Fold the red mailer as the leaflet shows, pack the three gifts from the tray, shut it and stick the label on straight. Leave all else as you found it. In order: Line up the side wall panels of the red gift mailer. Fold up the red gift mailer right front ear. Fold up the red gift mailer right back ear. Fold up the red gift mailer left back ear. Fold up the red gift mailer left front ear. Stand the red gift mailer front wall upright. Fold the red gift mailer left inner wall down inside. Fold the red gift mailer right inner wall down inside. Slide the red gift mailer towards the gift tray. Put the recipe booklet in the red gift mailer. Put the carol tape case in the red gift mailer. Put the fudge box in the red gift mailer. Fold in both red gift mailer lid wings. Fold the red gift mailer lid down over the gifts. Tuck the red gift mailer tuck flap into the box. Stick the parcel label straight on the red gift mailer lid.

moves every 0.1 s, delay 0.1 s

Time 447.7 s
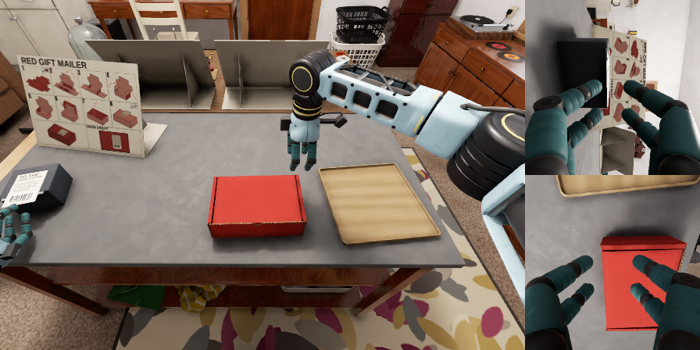C549 R523606360500600500502500400041t519472631i519529631m481529631r481470631e575552303 L343628330474500597500400500023t519519631i519481631m481481631r481519631e374562241 E500549

Rt500505500i500495500m500495500r500506500 L496502520
Rt500505500i500495500m500495500r500506500 L496500517
Rt500505500i500495500m500495500r500506500 L497500515e502502510
Rt500505500i500495500m500495500r500506500 L497500510
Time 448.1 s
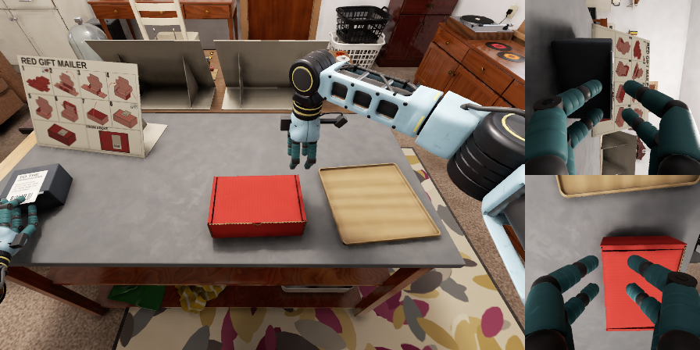C549 R523606360500600500502500400029t519478631i519523631m481523631r481477631e575552303 L341629337474500597500400500023t519519631i519481631m481481631r481519631e375566246 E500549

Rt500505500i500495500m500495500r500506500
Rt500505500i500495500m500495500r500506500
Rt500505500i500495500m500495500r500506500
Rt500505500i500495500m500495500r500506500
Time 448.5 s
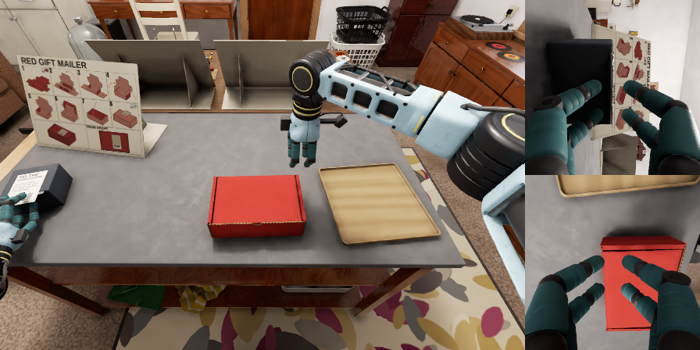C549 R523606360500600500502500400017t519485631i519517631m481517631r481483631e575552303 L341629339474500597500400500023t519519631i519481631m481481631r481519631e375567248 E500549

Rt500505500i500495500m500495500r500506500
Rt500503500i500495500m500495500
Rt500504499i500494498m500494498r500507498
Rt500501500i500498500m500498500r500501500
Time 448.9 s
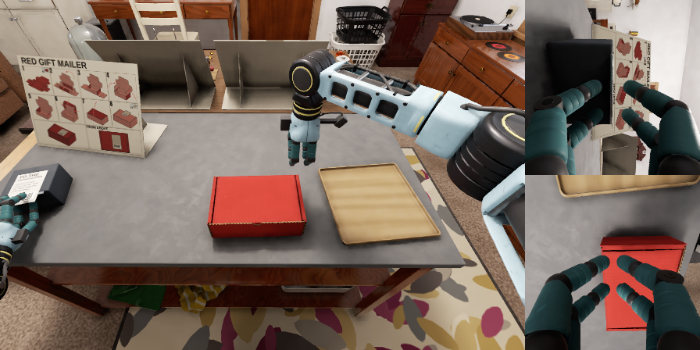C549 R523606360500600500502500400006t519490631i519512631m481512631r481490631e575552303 L341629339474500597500400500023t519519631i519481631m481481631r481519631e375567248 E500549

L502500499
hold
Rt500499500
hold
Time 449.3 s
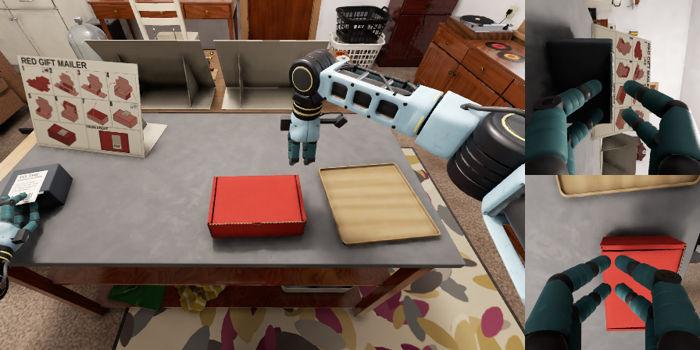C549 R523606360500600500502500400004t519490631i519510631m481510631r481490631e575552303 L341629339474500597500400500023t519519631i519481631m481481631r481519631e375567248 E500549

hold
Lt500496500i500506500m500505500r500495500
hold
Lt500496500i500506500m500505500r500494500
Lt500495500i500506500m500505500r500494500
Li500506500m500505500r500494500
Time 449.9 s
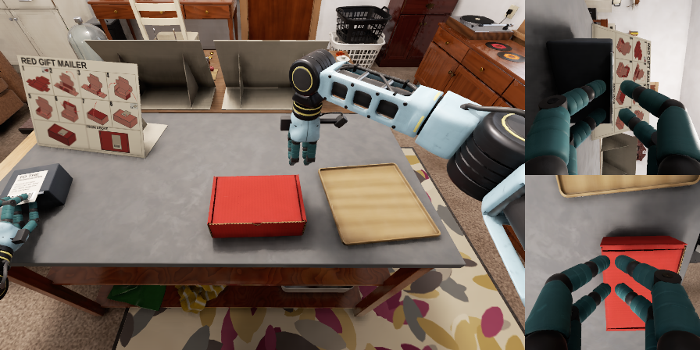C549 R523606360500600500502500400004t519490631i519511631m481510631r481490631e575552303 L341629339474500597500400500014t519516631i519486631m481485631r481514631e375567248 E500549

Lt500495500i500506500m500505500r500494500
Lt500495500i500506500m500505500r500494500
Lt500495500i500505500m500505500r500495500
L501497498t500495500m500505500
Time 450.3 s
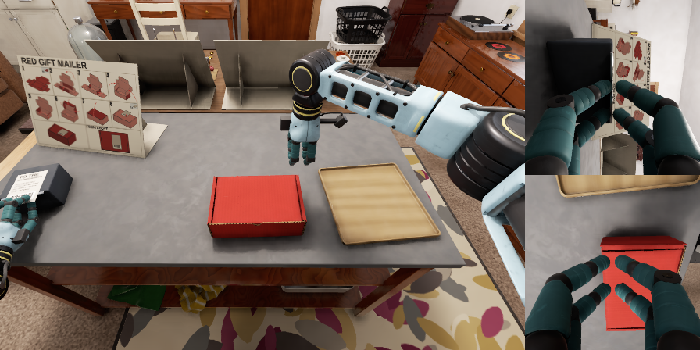C549 R523606360500600500502500400004t519490631i519511631m481510631r481490631e575552303 L341629339474500597500400500001t519510631i519493631m481491631r481508631e375567248 E500549

L501491495t500497499i500507497m500505498r500493497
L502482490t500485492i500526484m500523486r500474484
L505469482t500475483i500539467m500537470r500461468
L509457477t500471478i500542460m500541462r500458460
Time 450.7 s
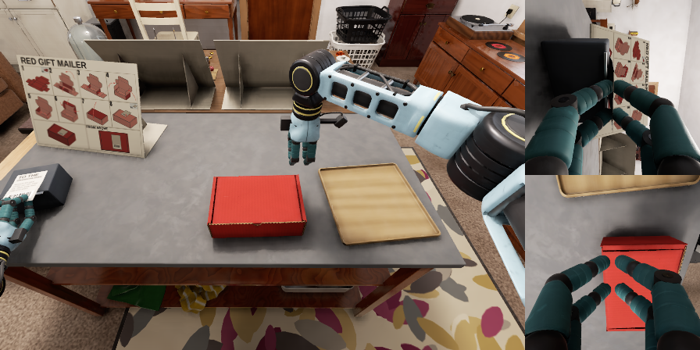C549 R523607360500600500502500400004t519490631i519511631m481510631r481490631e575552303 L341626338474500597500400500000t519506631i519495631m481494631r481505631e374564245 E500549

L516450482t500472479r500459461
L528454490499502500500t500473480m500540463
L545471496498503500500
L559487499498503500500i500541461
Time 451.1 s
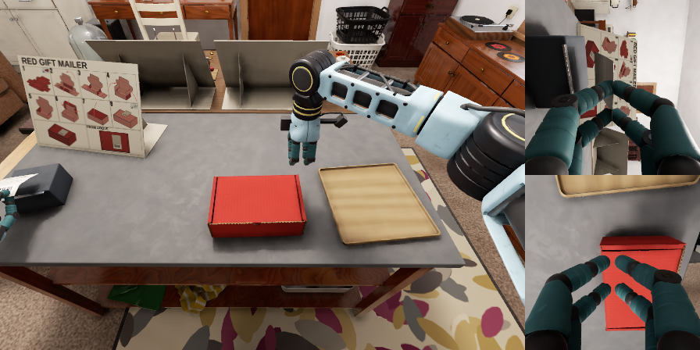C549 R523606360500600500502500400004t519490631i519511631m481510631r481490631e575552303 L346611332473501596499400501000t519505630i519496631m481495630r481504631e373553232 E500549

L567498499498504500500
L569500500498504500500
L570501499497504500500
L570501499497504500500
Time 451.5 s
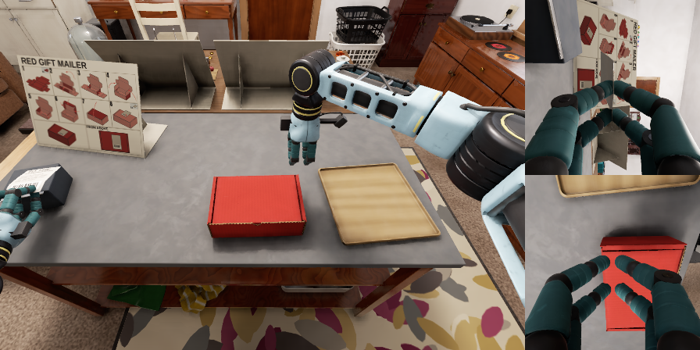C549 R523606360500600500502500400004t519490631i519511631m481510631r481490631e574552303 L367608332476504597499400504000t519505629i519496631m481495630r481504630e373549228 E500549

L570502499497504500500
L570502500497504499500
L570502500497504499500
L570501499497503499500
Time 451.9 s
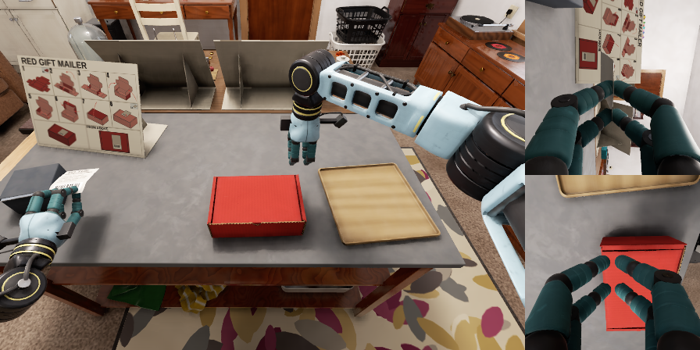C549 R523606360500600500502500400004t519490631i519511631m481510631r481490631e574552303 L390608332480508598499400508000t519505629i519496631m481495630r481504630e373552232 E500549

L569501499497503500500
L569501499497503500500
L569501499497504500500e508527539
L569502499497504499500e513529545
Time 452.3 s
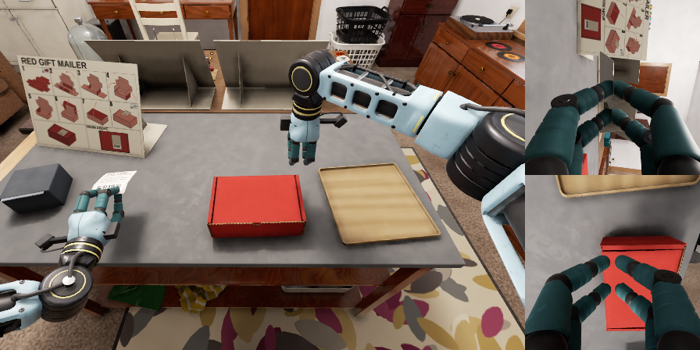C549 R523606360500600500502500400004t519490631i519511631m481510631r481490631e574552303 L414609332483512598499401512000t519505629i519496631m481495630r481504630e373560241 E500549

L568501499497503499500
L568502499497503499500
L568501499497503500500
L569502498497503500500
